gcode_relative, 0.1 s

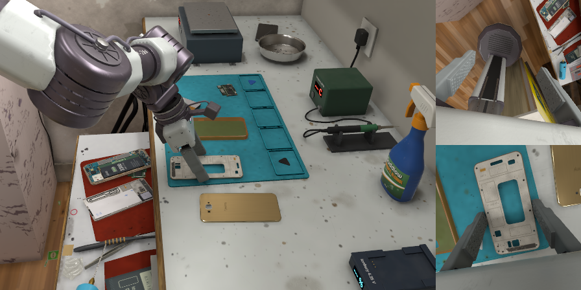R 531 -425 80, 28 -32 -91, -75 -66 0, 75. L 307 -31 447, 0 0 -100, 0 -100 0, 104. Camera -53 -856 676, 66 45 -60, 59 -81 5

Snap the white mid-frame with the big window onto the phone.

T1 G91 G1 X-0.7 Y0.3 Z3.2 A0.0 B0.0 C0.0 S70.0
